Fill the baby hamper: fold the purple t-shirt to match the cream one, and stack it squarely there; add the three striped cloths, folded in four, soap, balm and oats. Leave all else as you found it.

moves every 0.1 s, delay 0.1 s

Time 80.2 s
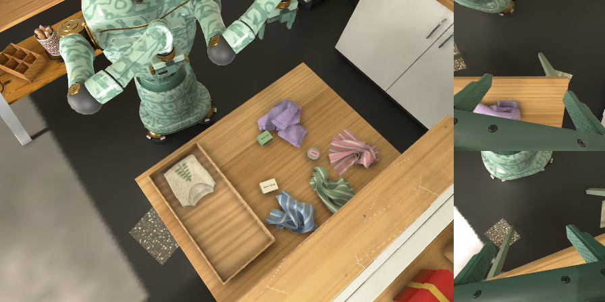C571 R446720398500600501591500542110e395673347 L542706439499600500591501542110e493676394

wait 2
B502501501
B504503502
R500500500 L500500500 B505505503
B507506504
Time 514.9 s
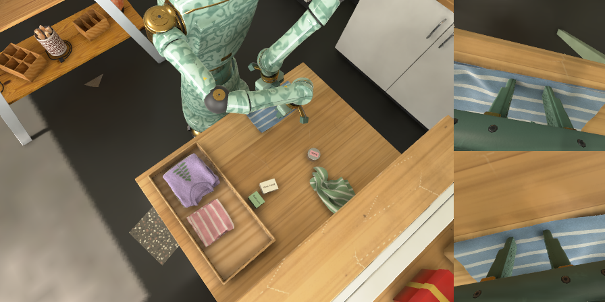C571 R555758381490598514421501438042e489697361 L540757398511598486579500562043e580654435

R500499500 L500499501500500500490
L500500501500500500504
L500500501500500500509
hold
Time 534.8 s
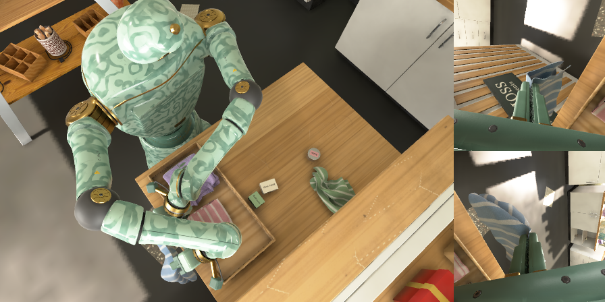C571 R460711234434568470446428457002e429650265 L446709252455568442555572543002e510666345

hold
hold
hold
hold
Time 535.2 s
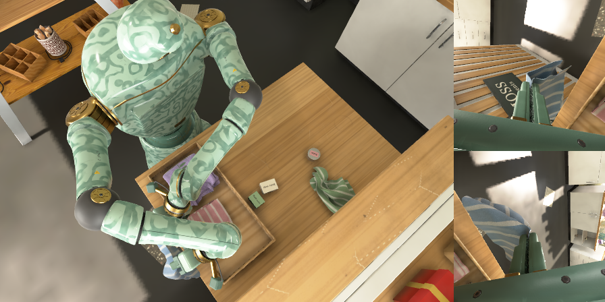C571 R460711234434568470446428457002e429650265 L446709252455568442555572543002e510666345

hold
hold
hold
hold
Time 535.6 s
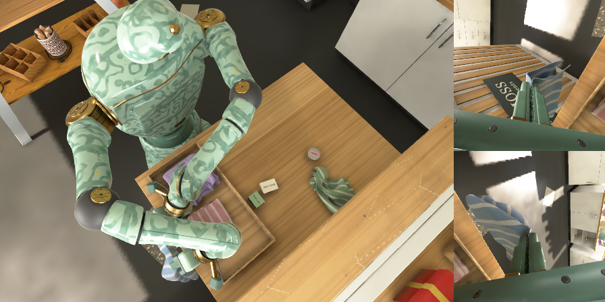C571 R460711234434568470446428457002e429650265 L446709252455568442555572543002e510666345

hold
hold
hold
hold
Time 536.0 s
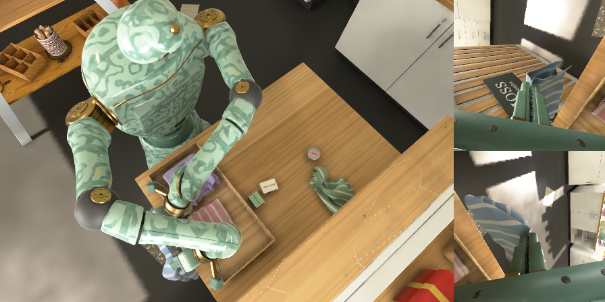C571 R460711234434568470446428457002e429650265 L446709252455568442555572543002e510666345

hold
hold
hold
hold
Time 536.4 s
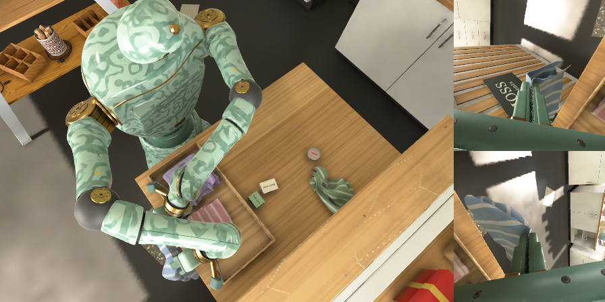C571 R460711234434568470446428457002e429650265 L446709252455568442555572543002e510666345

hold
hold
hold
hold
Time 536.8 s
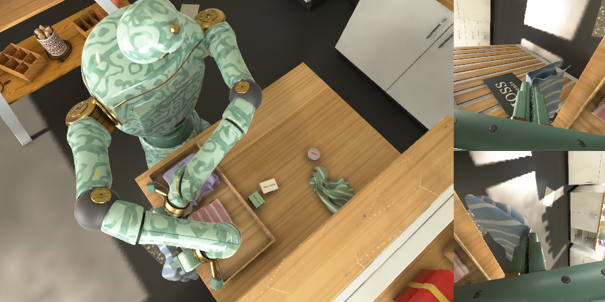C571 R460711234434568470446428457002e429650265 L446709252455568442555572543002e510666345

hold
R500507501 L500507501
R500515501 L500515501501500500500
R500521501 L500522501
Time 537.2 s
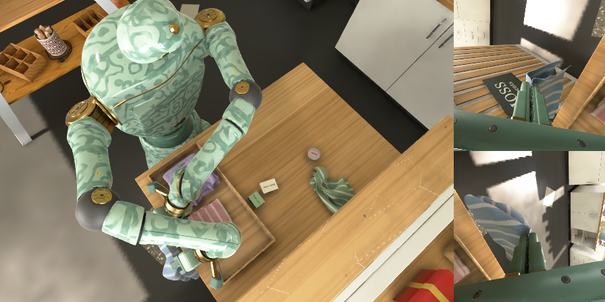C571 R460713234434568470446428456002e429651265 L446712252455568442555572543002e510667345

R500524501 L501525501
R501523502499501499500 L501524502
R501521502 L502521502
R503516503501500499500 L503517504501500499500
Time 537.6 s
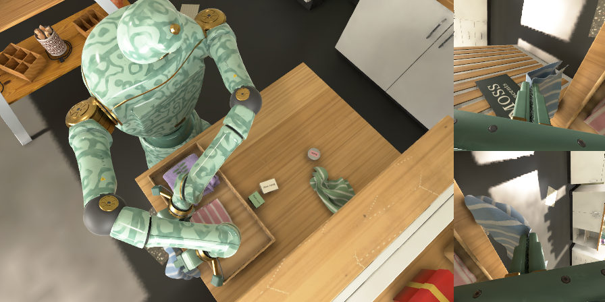C571 R461723234434569470445428457002e430657263 L446722252455569443555572543002e511672344

R506513506 L506513506
R510510509501500498500 L510511509501500498500
R514509511501500497500 L514509511502500498500
R516508512 L516508513502500498500
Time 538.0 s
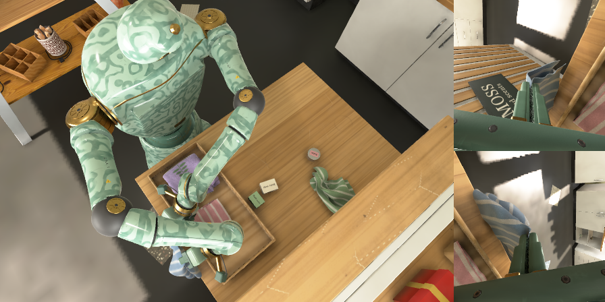C571 R464729237435570471444430456002e432662263 L450728255457570444556570544002e513674345

R517508514502500498500 L517508514502500498500
R517507515502500498500 L517508515
R517507514501500498500 L517507515502500498500
R517508514501500498500 L517508515
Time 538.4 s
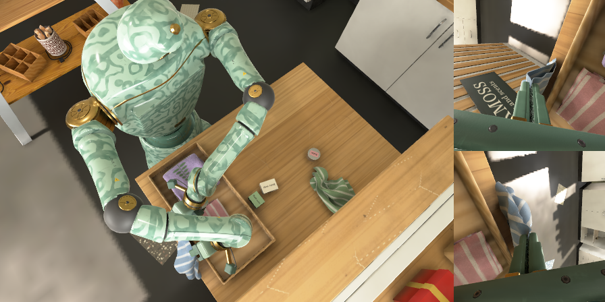C571 R471732243437573473442433455002e438665265 L457731261458573445558568546002e520673348

R518508515501500498500 L518508515502500498500
R519509516502500498500 L519509516502500498500
R520508516502499498500e515513508 L520509517502500498500
R520508515501499498500 L519508516502500498500
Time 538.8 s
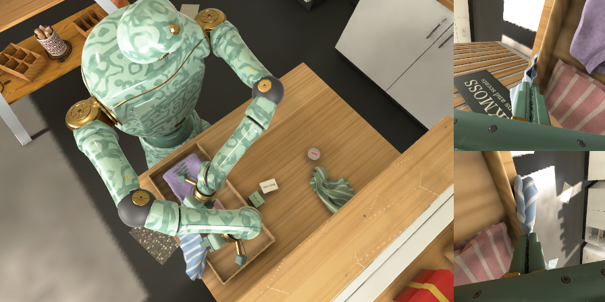C571 R479736249439575475440435453002e444669269 L465735267461575447560565547002e527672352

R519507514501500498500 L518507515e513495510
R515506512501500498500 L515506513502501498500
R511504510501500497500 L511504510
R506502506 L505503506501500499500
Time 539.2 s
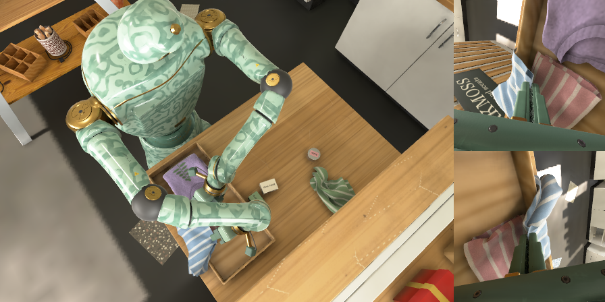C571 R487739255442577476438438452002e450674273 L473738273462578449562562549002e533670357

hold
R500500500
hold
hold
hold
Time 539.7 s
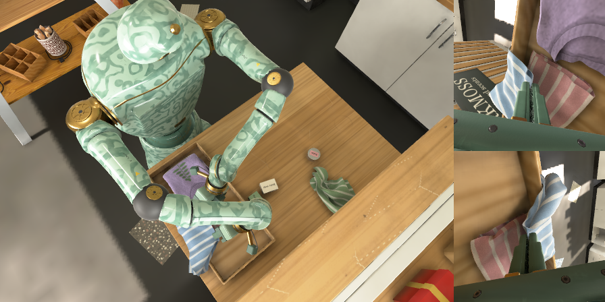C571 R488740256442578476437439452002e451674273 L474739274463578449562561549002e533670357

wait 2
R497488497500499499500 L497488497500499498500
R494476494500498497500 L495477493499498496500
R492467492500498495500 L492468491499498495500
R492463492500498496500 L491465491499498495500
